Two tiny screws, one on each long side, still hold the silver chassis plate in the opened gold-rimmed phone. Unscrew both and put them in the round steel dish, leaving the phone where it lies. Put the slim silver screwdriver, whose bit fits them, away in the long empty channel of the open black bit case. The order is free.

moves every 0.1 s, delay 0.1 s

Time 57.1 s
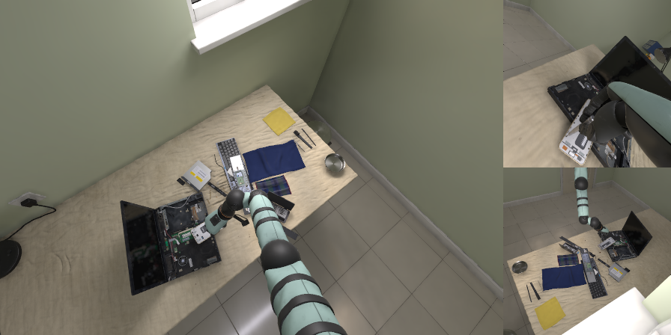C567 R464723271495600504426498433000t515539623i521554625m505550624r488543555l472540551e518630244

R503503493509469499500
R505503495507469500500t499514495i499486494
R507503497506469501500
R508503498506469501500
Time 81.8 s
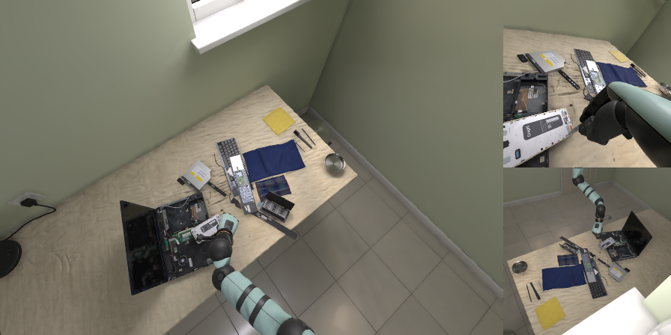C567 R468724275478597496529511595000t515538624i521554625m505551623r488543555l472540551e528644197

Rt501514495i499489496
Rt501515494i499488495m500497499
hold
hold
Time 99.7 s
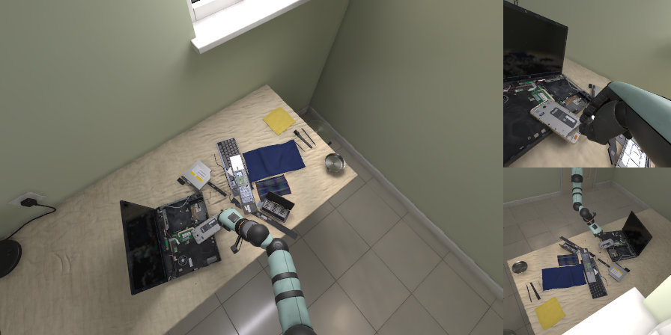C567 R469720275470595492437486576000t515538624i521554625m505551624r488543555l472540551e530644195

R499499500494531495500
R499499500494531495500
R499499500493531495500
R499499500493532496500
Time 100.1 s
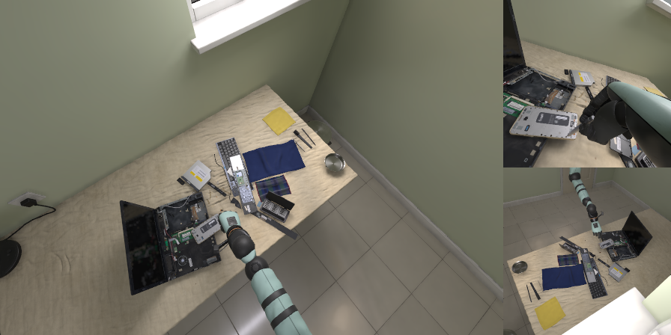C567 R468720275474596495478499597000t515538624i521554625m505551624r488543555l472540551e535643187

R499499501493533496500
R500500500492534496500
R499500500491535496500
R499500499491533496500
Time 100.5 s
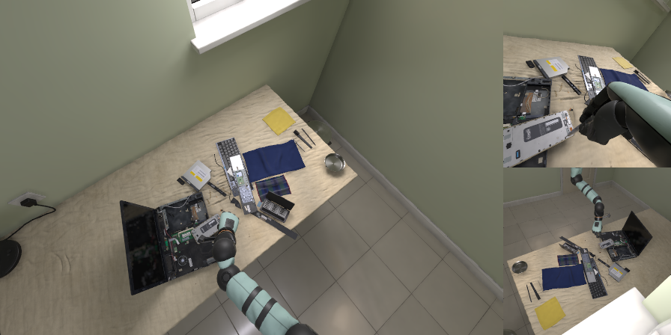C567 R468719276476597496528511595000t515538624i521554625m505551624r488543555l472540551e531644195

R498500499492530496500
R499502499494520497500
R499503499497508498500
Rt501511496i499490496m500498499
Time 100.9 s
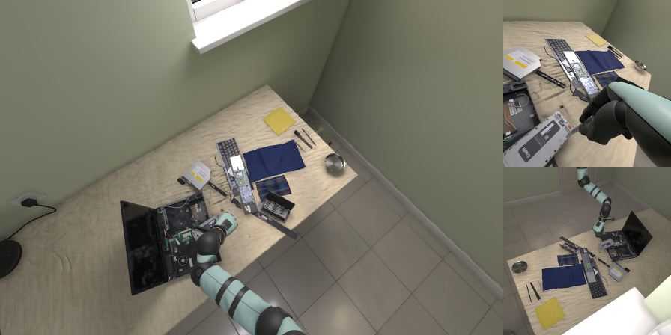C567 R468720275478597496561518578000t515538624i521554625m505551624r488543555l472540551e515642204

Rt501509497i499491496m500499499
R500500500
hold
hold
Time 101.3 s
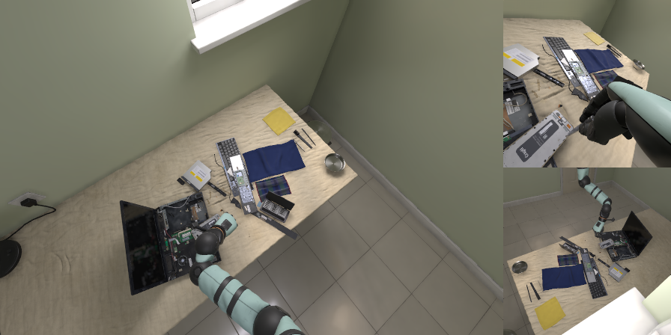C567 R468720275479598495561517577000t515538624i521554625m505551624r488543555l472540551e514642205

hold
R501501501
hold
hold
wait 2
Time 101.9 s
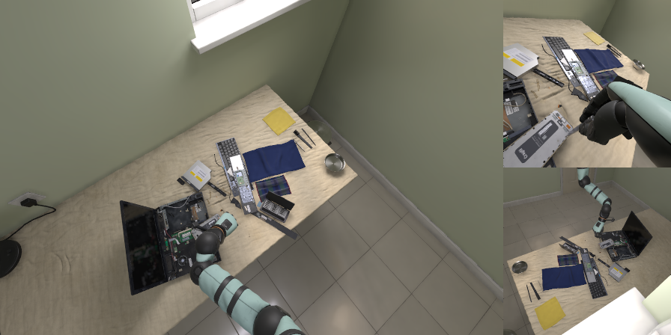C567 R468721275479598495561517577000t515538624i521554625m505551624r488543555l472540551e514642205

hold
R499499499
hold
hold
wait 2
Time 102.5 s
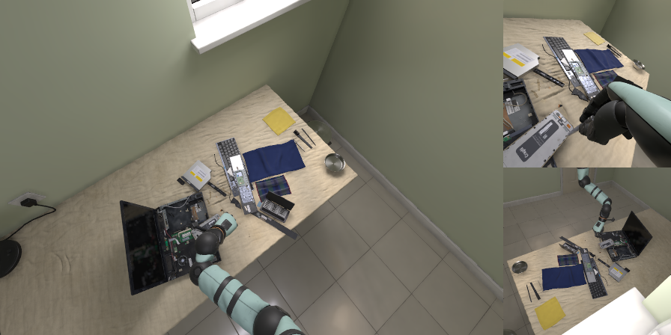C567 R468720275479598495561517577000t515538624i521554625m505551624r488543555l472540551e514642205

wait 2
R500501500
hold
R500501500
R500502500
R500503500
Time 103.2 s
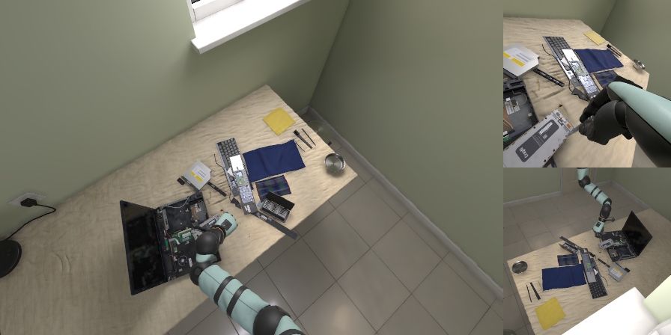C567 R468721275479598495561517577000t515538624i521554625m505551624r488543555l472540551e514642205

R500503500
R500503500
R500503500
R500503500
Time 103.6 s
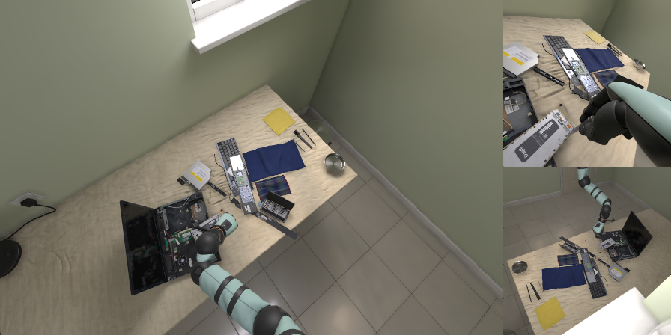C567 R468722275479598495561517577000t515538624i521554625m505551624r488543555l472540551e514642205

R500503500
R500502500
R500502500
hold
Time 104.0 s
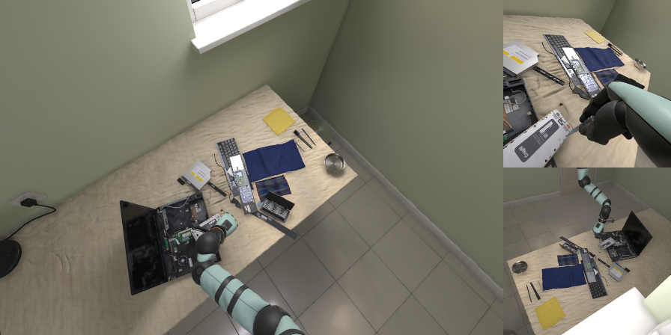C567 R468723275479598495561517577000t515538624i521554625m505551624r488543555l472540551e514642205

hold
hold
hold
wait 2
R500501500
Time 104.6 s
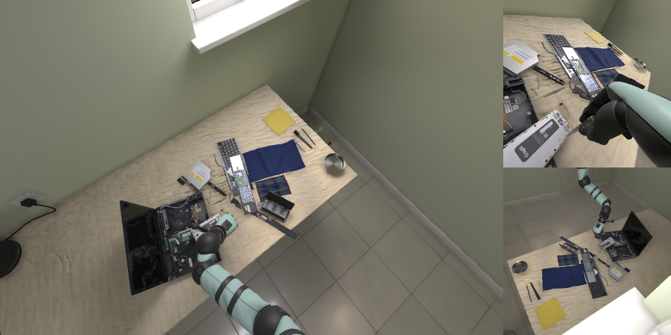C567 R468724275479598495561517577000t515538624i521554625m505551624r488543555l472540551e514642205

R500502500
R500502500
Rt501510496
R500502499500499500500t501512496i499489496m500498499
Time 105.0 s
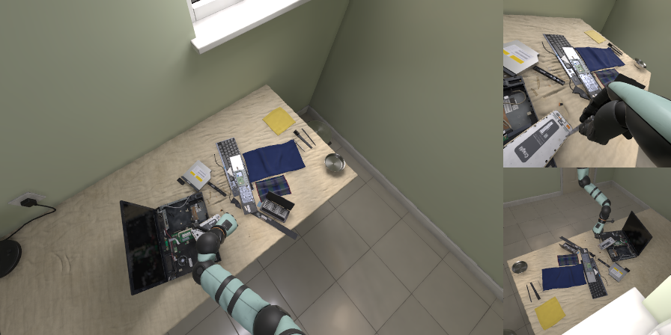C567 R468724275479598495561517577000t515538624i521554625m505551624r488543555l472540551e514642205

R500503499502493501500t501514495m500497499
R501503499504485502500t501515495i499488495
R502503498505477503500
R502503498507471505500
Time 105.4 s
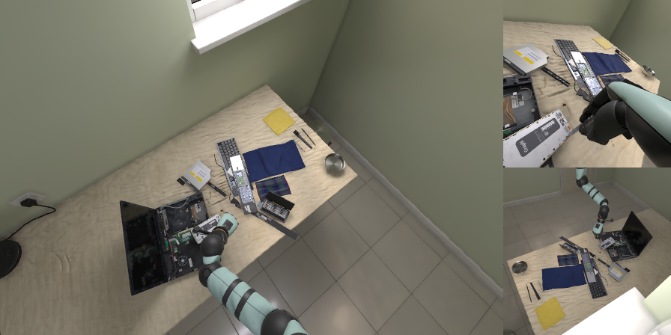C567 R468724276478597496548515587000t515539624i521554625m505551624r488543555l472540551e518643203

R503503498508468506500
R503503497508468506500
R501503497508468505500
R501503496509468505500
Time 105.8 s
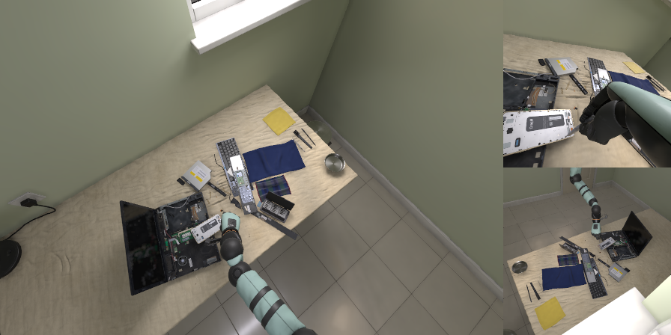C567 R469724276473596495508507599000t515539624i521553625m505551624r488543555l472540551e533644193

R501503497509468505500
R501503497509468505500
R501503498508468505500
R502504498508468505500
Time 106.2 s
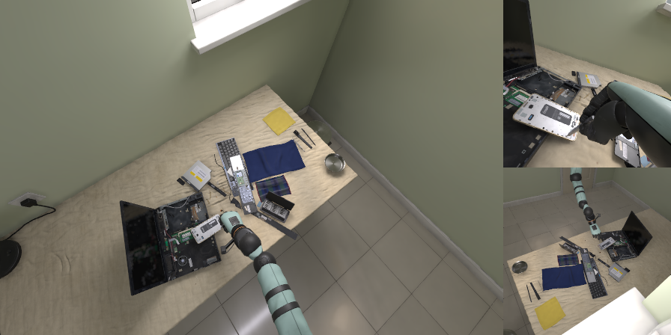C567 R469724275470595494455491589000t515539624i521553625m505551624r488543555l472540551e533644188

R501504498509468505500
R501503497509468505500
R501503497509468504500
R500503498509468503500
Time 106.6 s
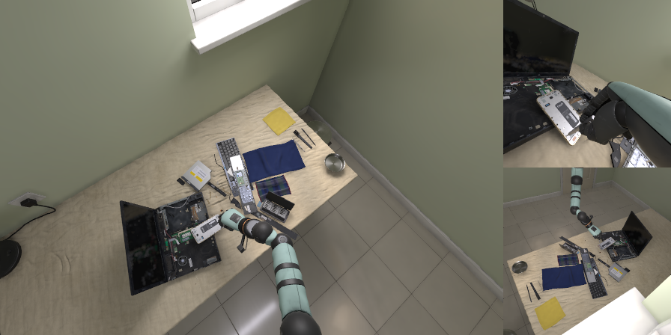C567 R470724275467594493421476556000t515539624i521553625m505551624r488543555l472540551e529644202

R498502497510468501500
R497501496511469500500
R497501494512469499500
R498502493513469499500
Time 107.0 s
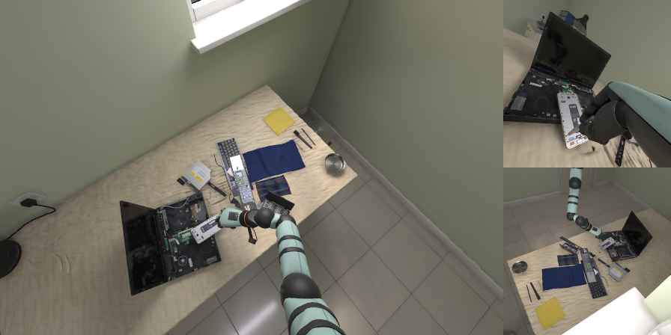C567 R469724274469595494405470510000t515539624i521553625m505551624r488543555l472540551e530640223

R498502492514469498500
R497501492514470497500
R497502493511475497500
R498502495508481498500
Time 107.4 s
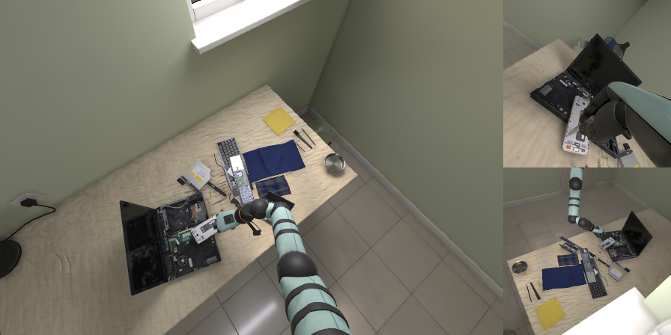C567 R468724272473596501411475462000t515539624i521553625m505551624r488543555l472540551e528635237

R500502497504489499500
R500502498501496499500
hold
hold
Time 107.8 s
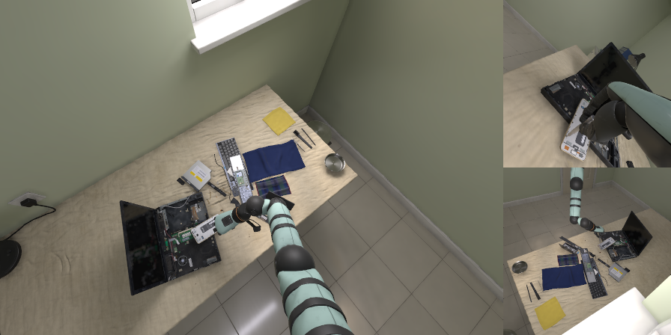C567 R468724271474597503416479449000t515539624i521554625m505551624r488543555l472540551e526633241

hold
hold
hold
hold
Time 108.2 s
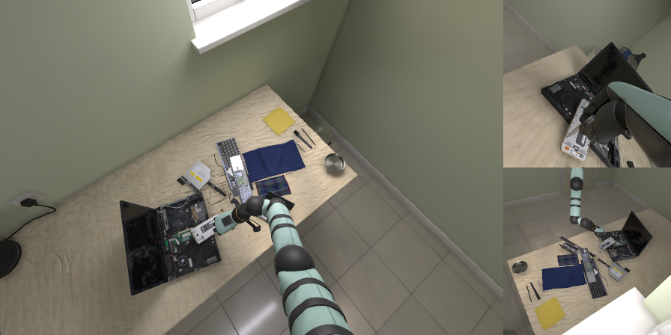C567 R468724271474597503416479449000t515539624i521554625m505551624r488543555l472540551e526633241

hold
hold
R500500500
R500498500
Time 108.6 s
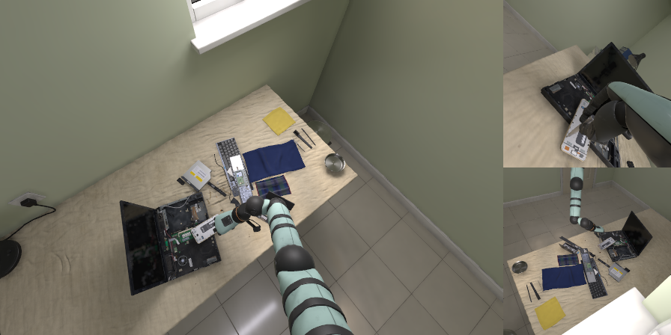C567 R468724271474597503416479449000t515539624i521554625m505551624r488543555l472540551e526633241

R500496500t502512496i499489496m500498500
R500495500t502508497i499491497m500499500
R500495500i499490496
R500495500
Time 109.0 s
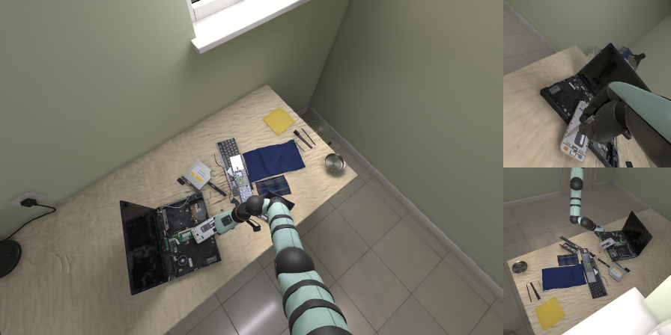C567 R468722271474597503416480449000t515538624i521554626m505551625r488543555l472540551e526633239

R500496500t501509497i499491496
R500496500
R500496500
R501496500499502500500
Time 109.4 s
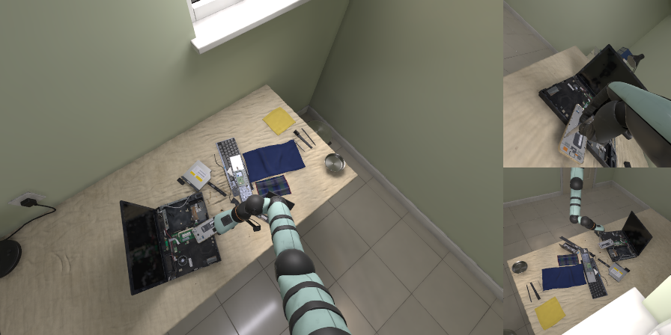C567 R468720271474597503416480449000t515538624i521553625m505551624r488543555l472540551e527634238

R501497503495511502500
R501498505490521503500
R502500507484533503500
R503501508480542502500t502511497m500498499
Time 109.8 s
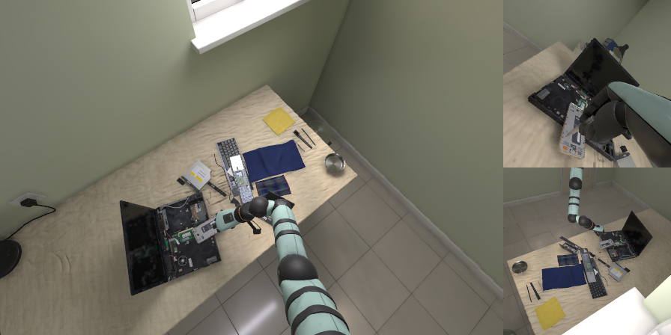C567 R469719273472596499408473472000t515538624i521553625m505551624r488543555l472540551e528636235

R503502506480545501500t502513496i499490496m500497498
R501501504482546500500t502514495i499489496
R500500501486543498500t502515494i499489495m500496498
R498500500490539495500i499488495
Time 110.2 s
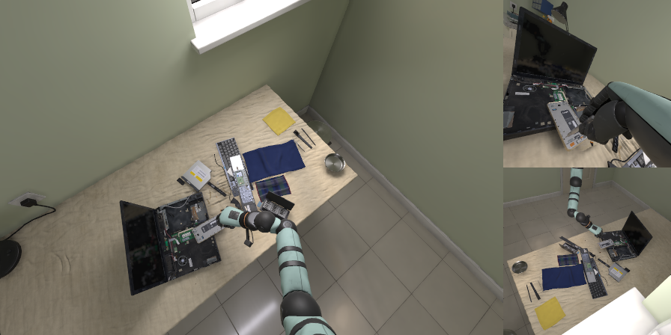C567 R470720275468594491411473536000t515538624i521554625m505551624r488543555l472540551e530642213

R497499500492536494500
R498498499493533495500
R499499499494531495500
R499499500493531495500
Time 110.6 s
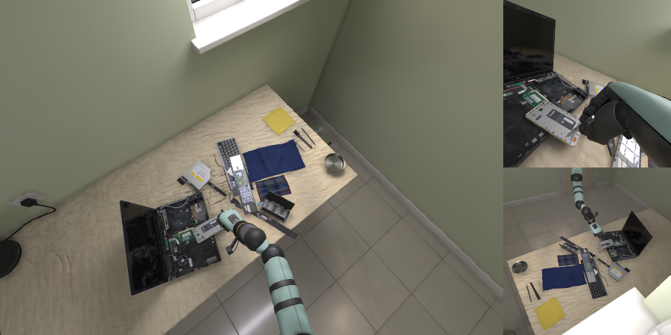C567 R469719275471595494447489584000t515539624i521554625m505551624r488543555l472540551e531644190

R498499500493531495500
R499499501493531495500
R499500500493531496500
R498500501493533496500
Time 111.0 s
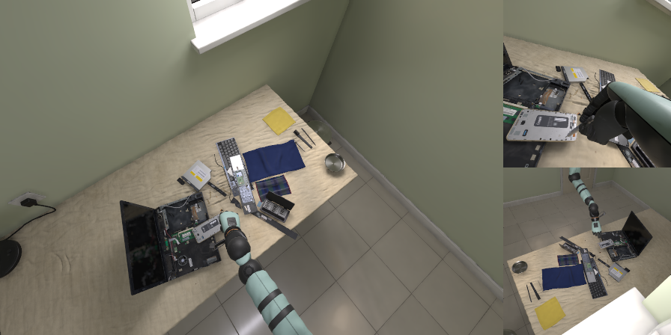C567 R469719275474597495491502600000t515539624i521554625m505551624r488543555l472540551e536643189

R499500500492534496500
R498500500491533496500
R499501499492530496500
R498501499494523497500
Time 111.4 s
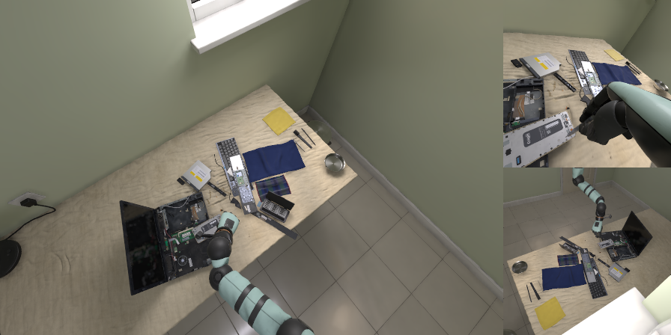C567 R469719276476597496540513591000t515539624i521554625m505551624r488543555l472540551e527644198

R499503499496512497500
R499503500
Rt501509497i499490496m500498499
R500501499t500508497i499491496
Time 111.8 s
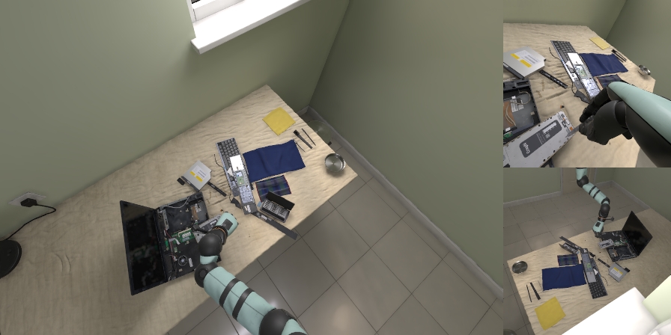C567 R468720276478598496554516582000t515539624i521554625m505551624r488543555l472540551e517643203

hold
hold
hold
hold
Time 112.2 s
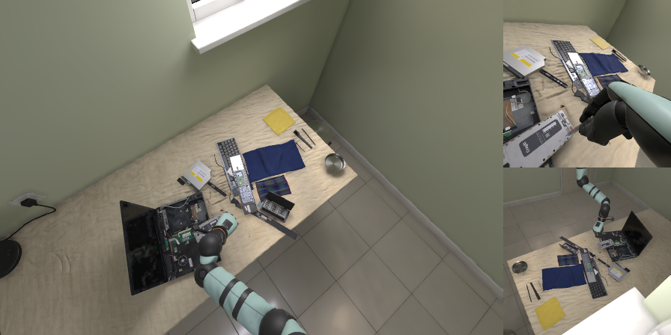C567 R468720275479598495554516583000t515538624i521553625m505551624r488543555l472540551e517643203

hold
R500499500
R501498499
R503498497
R504499496
R502500498
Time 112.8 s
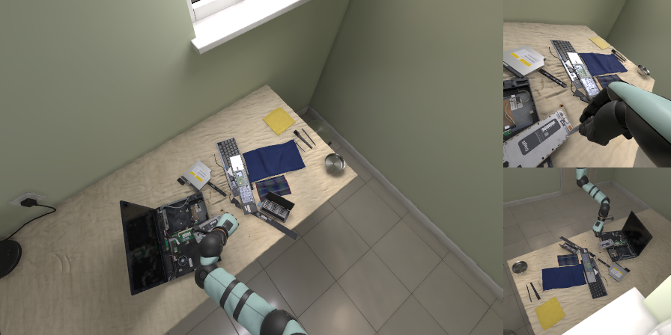C567 R469720274479598495554516583000t515538624i521553625m505551624r488543555l472540551e518643203

R500501499
R500501500
hold
hold
hold
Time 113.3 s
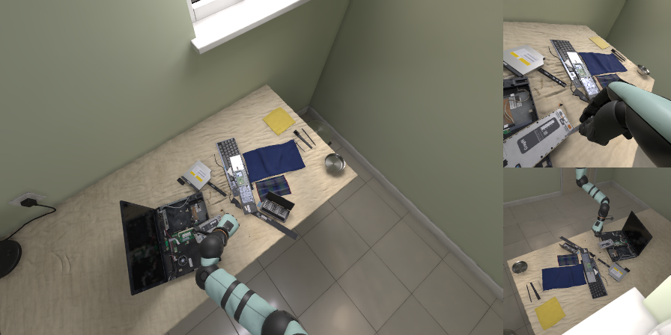C567 R470720274479598495554516583000t515538624i521553625m505551624r488543555l472540551e518643202

hold
R500501500
R500502500
R500502500
R500502500
R500502500t502510497i500492497
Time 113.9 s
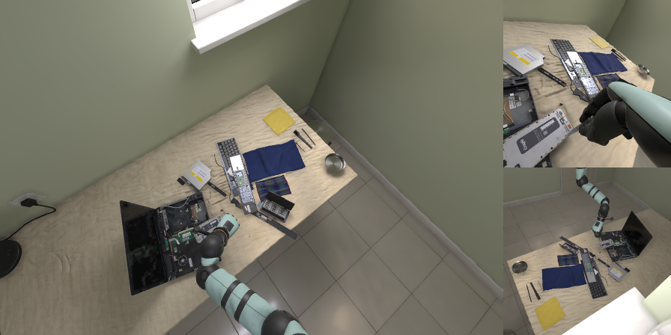C567 R470721274479598495554516583000t515538624i521553625m505551624r488543555l472540551e518643202

R500503500
R500503500
R500503500
R500503500
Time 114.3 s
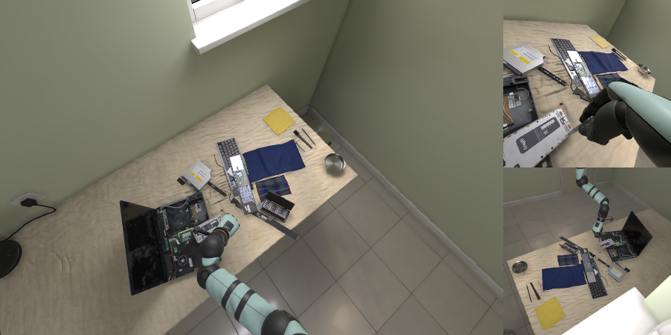C567 R470722274479598495554516583000t515538624i521554625m505551624r488543555l472540551e518643202

R500503500
R500503500
R500502500
hold
